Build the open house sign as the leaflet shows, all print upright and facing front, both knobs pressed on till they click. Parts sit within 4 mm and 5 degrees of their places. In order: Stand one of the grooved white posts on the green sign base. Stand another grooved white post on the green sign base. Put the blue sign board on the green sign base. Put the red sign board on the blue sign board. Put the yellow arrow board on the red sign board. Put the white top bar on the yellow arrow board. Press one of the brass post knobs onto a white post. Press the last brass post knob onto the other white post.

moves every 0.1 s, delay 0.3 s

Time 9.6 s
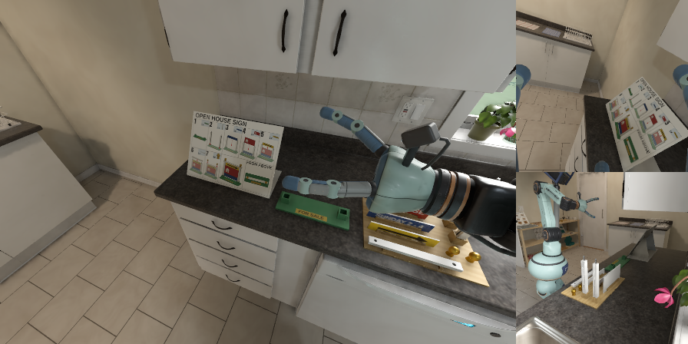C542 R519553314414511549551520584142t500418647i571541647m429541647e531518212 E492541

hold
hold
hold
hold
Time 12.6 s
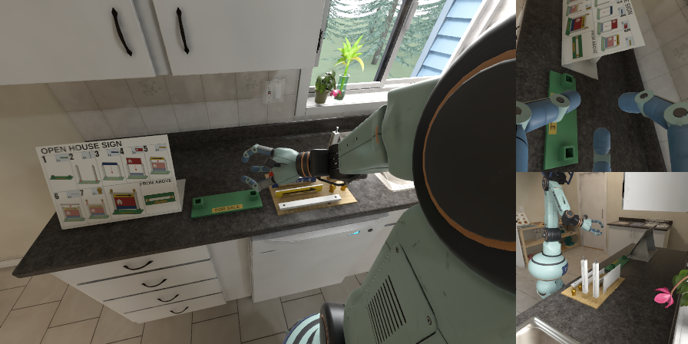C542 R497592355418541540526464590040t500469646i523513645m477513645e533512263 E463541

R549511514507510486500
R550511512506510485500
R550512511506509485500
R549511516505507485500
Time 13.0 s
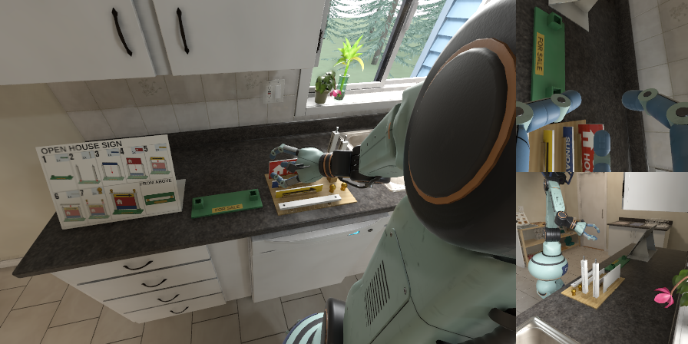C542 R518597364433548557531448579047t500468647i527516647m473516647e532512265 E463541

R547510521504505485500
R546510524504503485500
R547510524504503485500
R547510524503502485500
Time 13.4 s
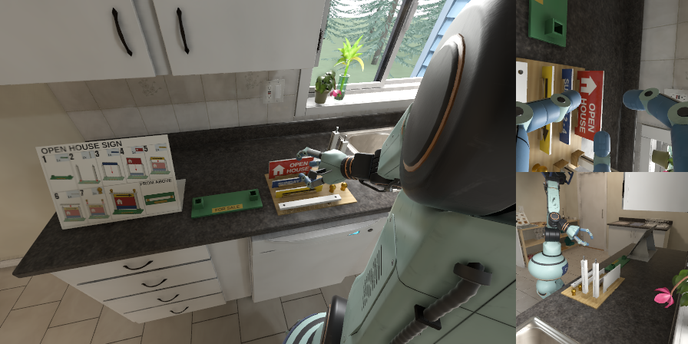C542 R540603370452555569527435571048t500468647i528516646m472516647e534513271 E463541

R546510523503501484500
R547510524503501484500
R546510524502501484500
R542512526502499485500
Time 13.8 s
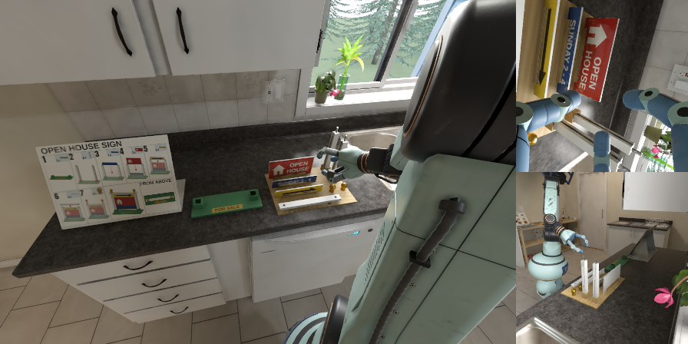C542 R561608380466560573514427567048t500468647i528516646m472516647e541514281 E463541

R535514527502498486500
R522517527501499490500
R509517524501500495500
R502510515
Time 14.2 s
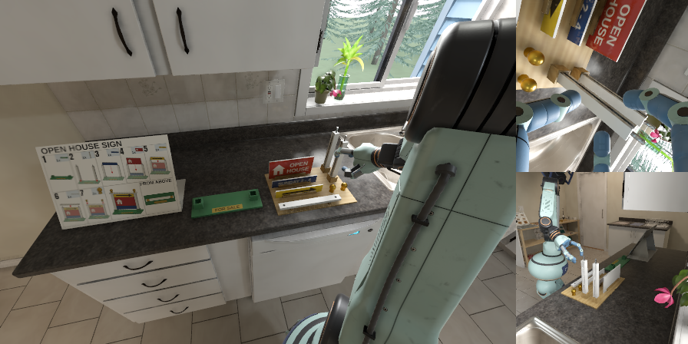C542 R581613391480564574495423564048t500468647i528516646m472516647e550518293 E463541

hold
R499499500
hold
R499501501
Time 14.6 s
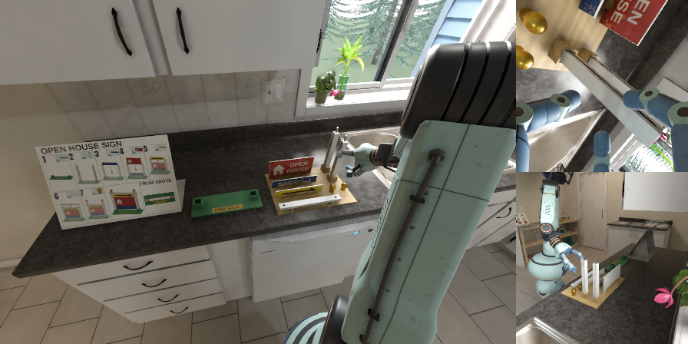C542 R588620400485565575487424563048t500468647i528516646m472516647e555523301 E463541

R499508507
R498515513
R498518516
R497517516
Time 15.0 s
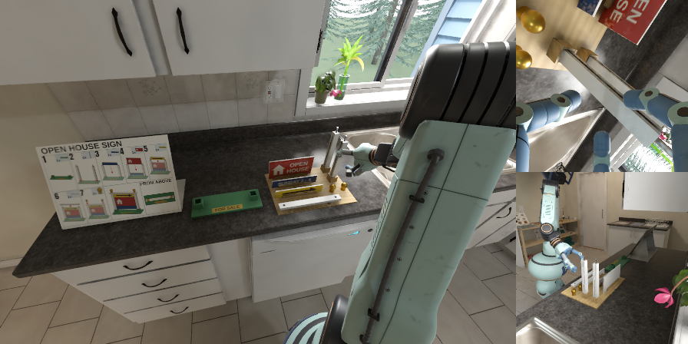C542 R587620401485564575487423563048t500468647i528516646m472516647e555523302 E463541

R497514515499500499500
R497512513
R498506508
hold
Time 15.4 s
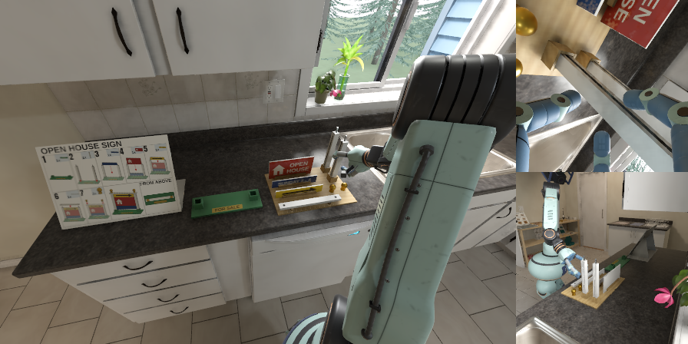C542 R586627407485564575487424563048t500468647i528516646m472516647e558527308 E463541

R500500500
hold
Ri491495500m509495500
Ri491495502m509495502
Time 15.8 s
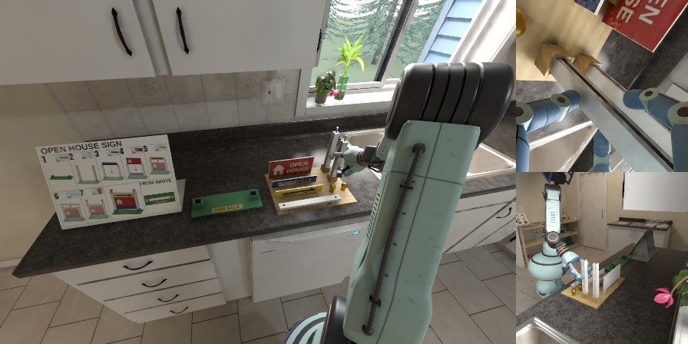C542 R586630411485565574487424564048t500468647i528516646m472516647e558529312 E463541

Ri491495502m509495502
Ri491495501m509495501
Ri489493499m511494499
Ri488493498m513493498
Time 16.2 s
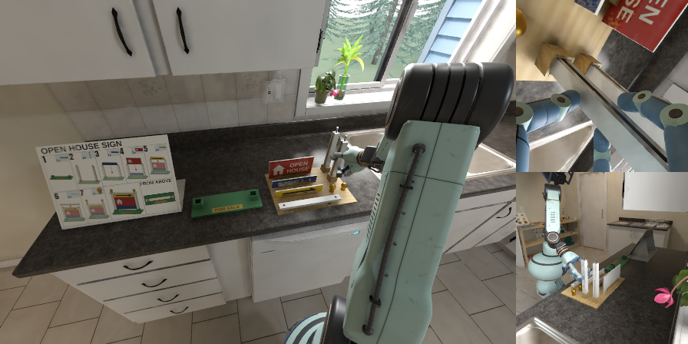C542 R586630411485565574487424564038t500468647i521512648m479512648e558529312 E463541

Ri487493497m513493497
Ri485493496m515493496
Ri484494495m516494495
hold
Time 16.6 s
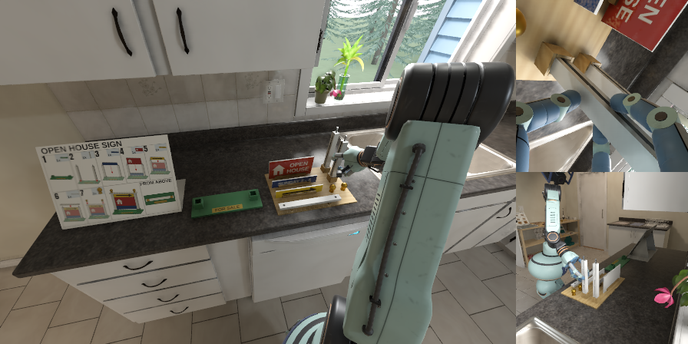C542 R586630411485565574487424564030t500468647i517508650m483508650e558529312 E463541

hold
Ri485496494
hold
R500500500
R500490500500500500500
R499478500
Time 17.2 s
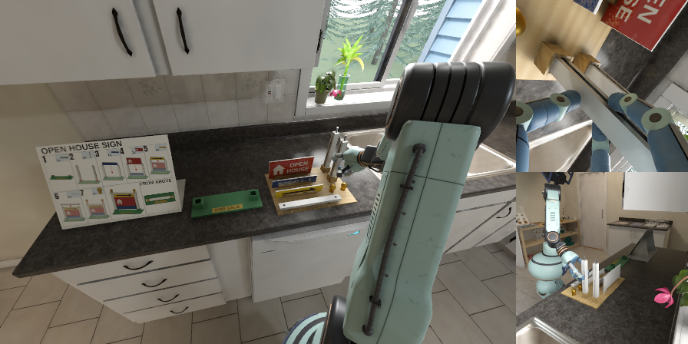C542 R586630411485565575487424564029t500468647i516507651m484507651e558529312 E463541

R498469498501500500500
R495466496
R484465490501501500500
R471466484502501500500
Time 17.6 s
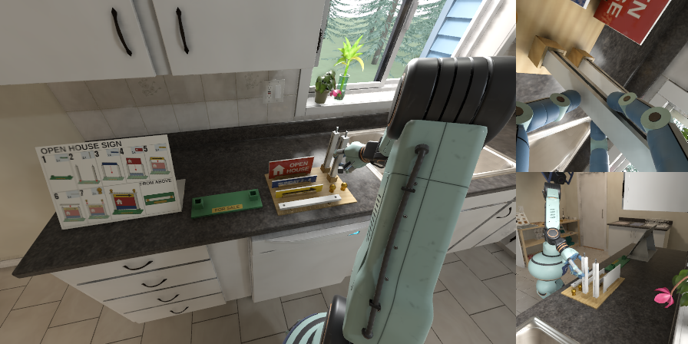C542 R585623410485565575487424563028t500468647i516505651m485505651e557527309 E463541

R458474482
R451486484500499500500
R448495486498499500500
R447500487497499500500
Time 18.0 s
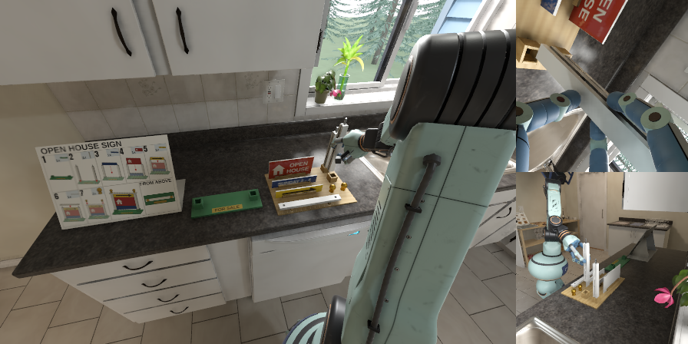C542 R576609406486563577487422562028t500468647i516505651m485504651e549520298 E463541

R447502487497499501500
R447502487497499501500
R447502487498499500500
R447502487498499500500
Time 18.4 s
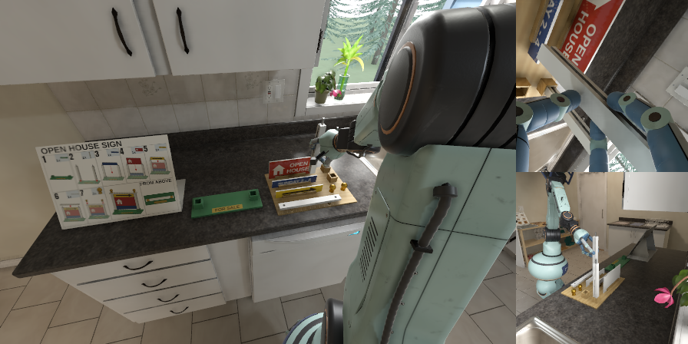C542 R553607399486565575487424563028t500468647i516505651m485504651e539515286 E463541

R447502487498500500500
R447501487
R448502487
R450503487499499500500
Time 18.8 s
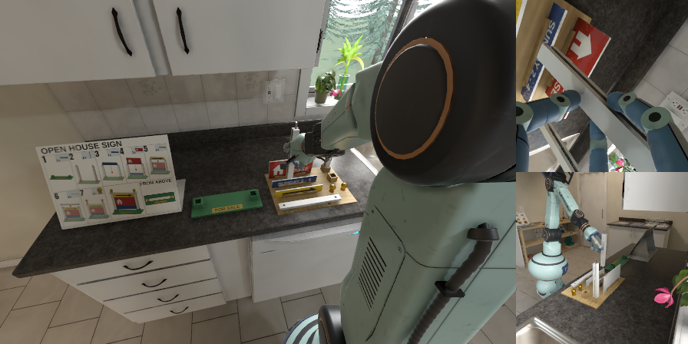C542 R530607394486567573486426566028t500468647i516505651m485504651e534514278 E463541

R449503487
R447502487501500500500
R446502487
R447502487501500501500
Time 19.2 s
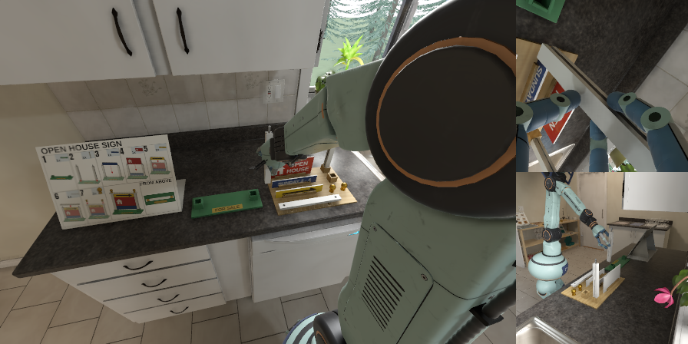C542 R507608388487568572486427567028t500468647i516505651m485504651e533513275 E463541

R447502487501499501500
R447502487502499501500
R448502487502499501500
R449503488502499501500
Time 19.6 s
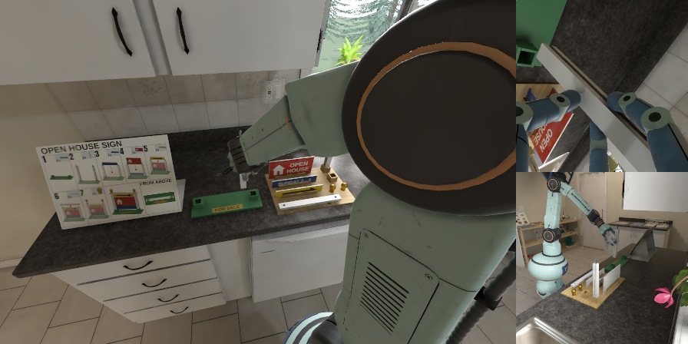C542 R484609382488567573486426565028t500468647i516505651m485504651e530514277 E463541

R453506489
R460508491
R465510493500499501500
R470512494
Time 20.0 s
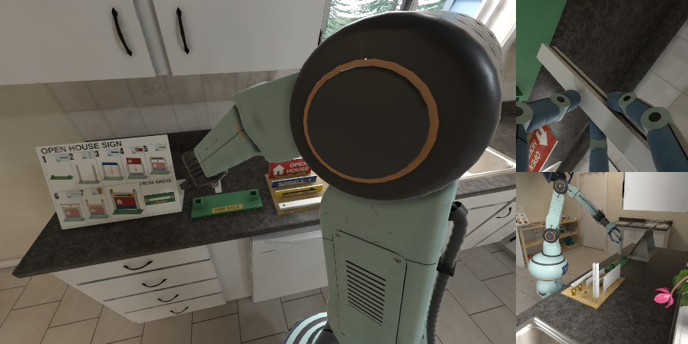C542 R461610377487564575486424563028t500468647i516505651m485504651e522516282 E463541

R475512494
R480510496
R488506498
hold
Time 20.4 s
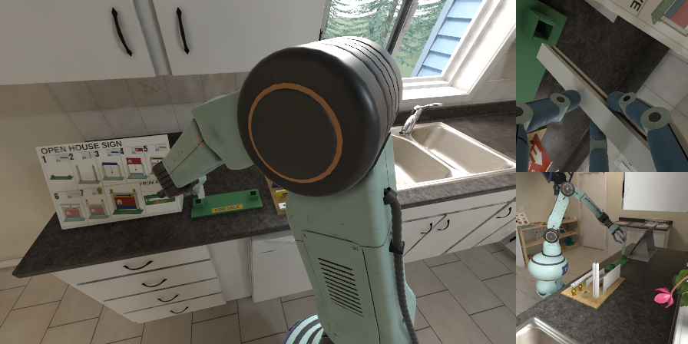C542 R446615373486564575486423563028t500468647i516505651m485504651e512520286 E463541

hold
hold
R500500500
hold
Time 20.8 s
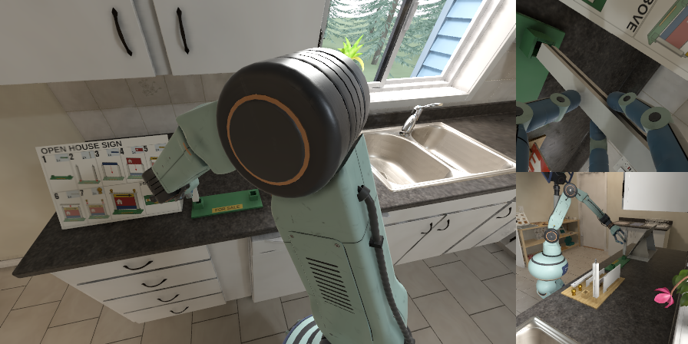C542 R442617373486564575486423563028t500468647i516505651m485504651e508522288 E463541

R500503499501500499500
R501509498504499498500
R500513497505499498500
R500515498
R500516500
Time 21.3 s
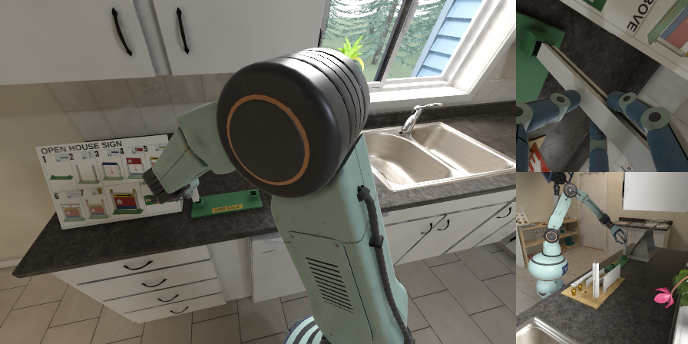C542 R442618372486564576486423562028t500468647i516505651m485504651e507522288 E463541

R500519500
R500517500
R500508500
hold
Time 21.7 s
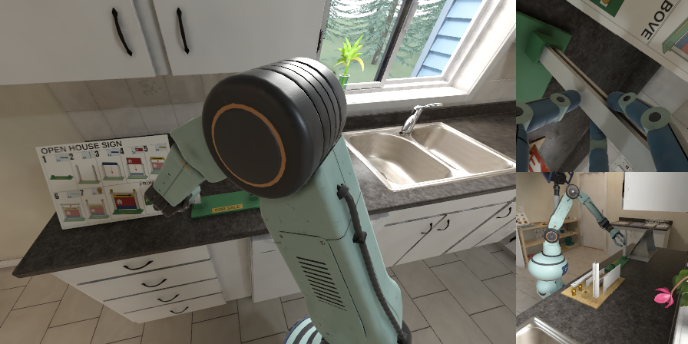C542 R442624372486561578484421559028t500468647i516505651m485504651e504525290 E463541

hold
hold
Ri492498497m508499497
Ri499500500m501500500
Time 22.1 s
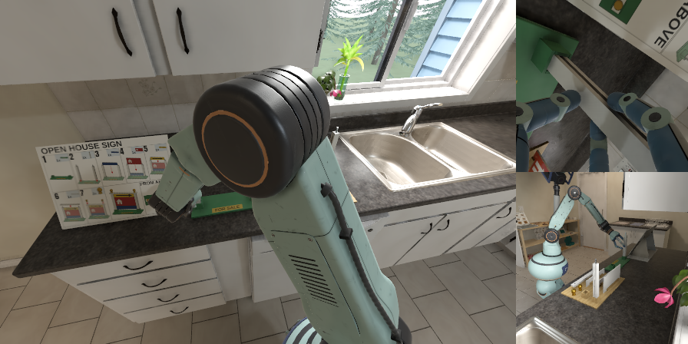C542 R442628372486561578484421559028t500468647i516505651m484505651e501526291 E463541

Rt500498500i502501500m498501500
R500499499t500495500i503502499m497502499
R502493491t500491500i509506498m491506498
R505485482t500491500i517512495m482514495
R512481478t500497500i511510497m488510497
R522482483t500503500i505506498m495506498
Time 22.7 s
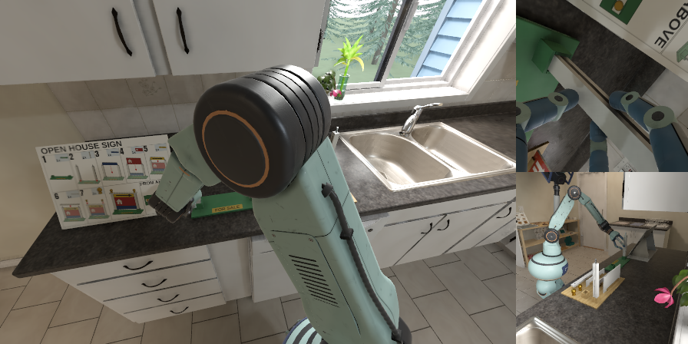C542 R442628371486561578484421559034t500465647i519507651m482506651e502526291 E463541

R534489498498502499500t500507500i499501499m501501499
R545496513496503498500t500508500
R550499520495503497500i498499500m502500500
R551499520495502498500m501500500
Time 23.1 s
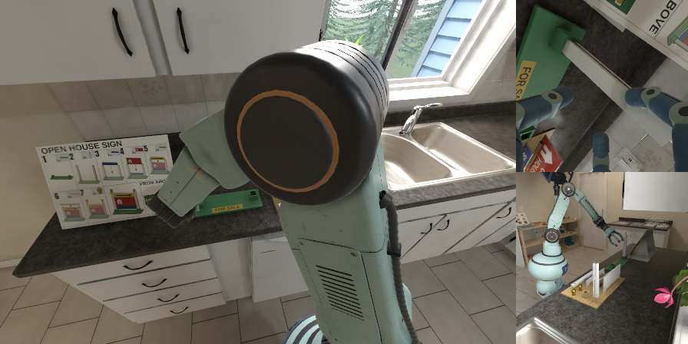C542 R449620364486561578484421559056t500461647i530517647m470516647e510521285 E463541

R550499519495502498500i499500500
R551499520495501498500
R550499520495501499500
R550499519496501500500
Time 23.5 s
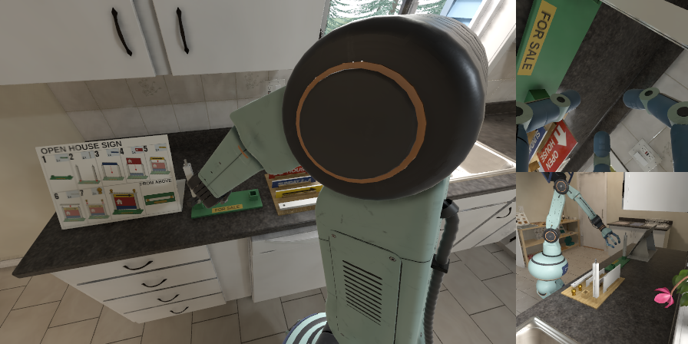C542 R471620371491567574484426565049t500468647i528516647m472516647e521517282 E463541

R551499519496500500500
R551499519497499500500
R551499520498499501500
R550500519498500501500
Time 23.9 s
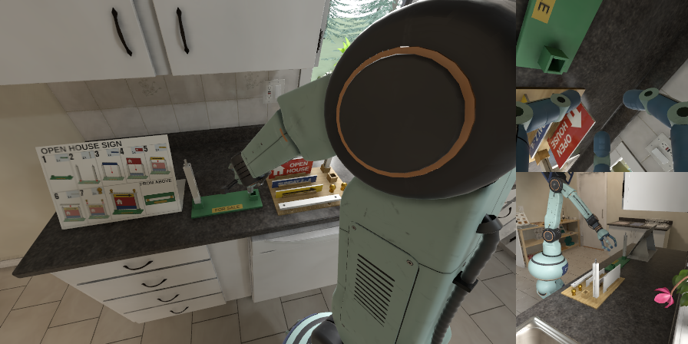C542 R493620380492572569484431570049t500468647i528516647m472516647e528515280 E463541

R546501517499500501500
R541500515500499501500
R542499516501499501500
R546500518502499501500
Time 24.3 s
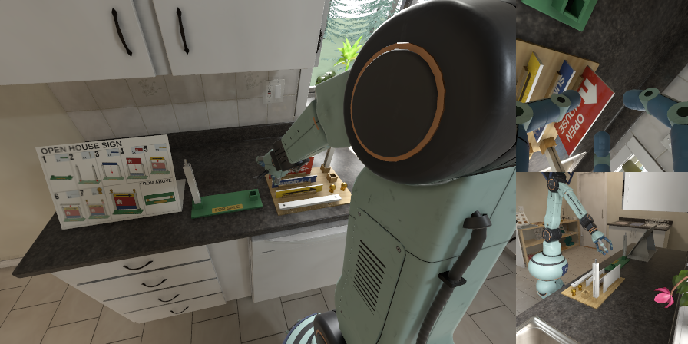C542 R515619388489575566484433573049t500468647i528516647m472516647e531515281 E463541

R550500519502499501500
R550499519502500501500
R551499519503501501500
R550500518504501501500
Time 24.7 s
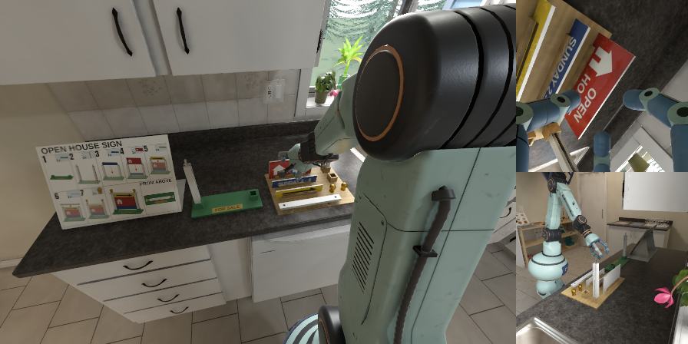C542 R535620395486573566484432572049t500468647i528516647m472516647e535516287 E463541

R552500519504501501500
R551499519504501500500
R551500519504501500500
R549500519505502500500
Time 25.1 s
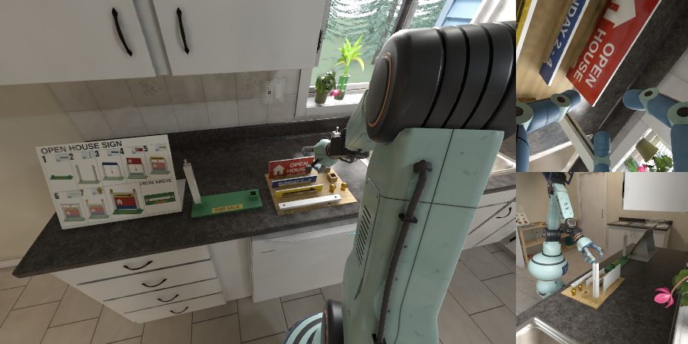C542 R557619404484570569486429569049t500468647i528516647m472516647e541519296 E463541

R541504520504502500500
R526511522
R512512520
R504506511501501499500
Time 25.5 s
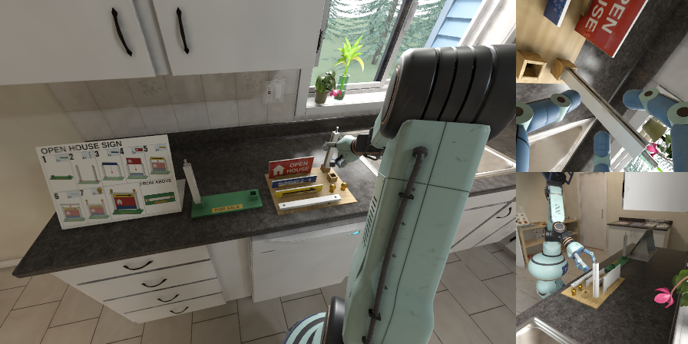C542 R579620412485566574487425565049t500468647i528516647m472516647e551524306 E463541

R500501502
hold
hold
R499505506
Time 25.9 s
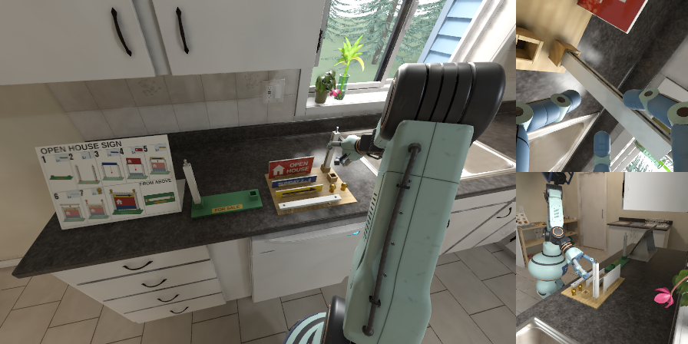C542 R584623419486565575488424564049t500468647i528516647m472516647e557529312 E463541

R497510512
R497512514
R498511514
R498511512
